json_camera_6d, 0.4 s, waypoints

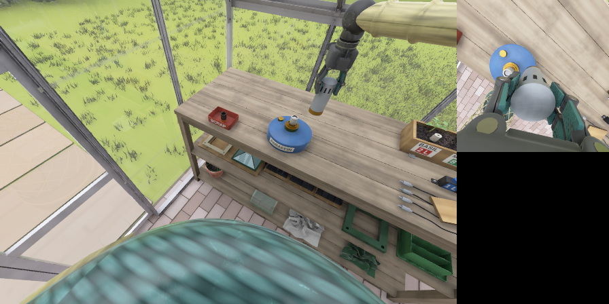R 388 -255 716, 1 62 78, 98 13 -12, 56. Camera 680, 0 -62 -78
{"arm": {"position": [0.388, -0.255, 0.716], "rotation": [0.178, -0.772, 0.611, 0.984, 0.134, -0.117], "gripper": 0.056}}

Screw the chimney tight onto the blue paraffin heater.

{"arm": {"position": [0.301, -0.244, 0.712], "rotation": [-0.121, -0.780, 0.614, 0.993, -0.100, 0.069], "gripper": 0.046}}
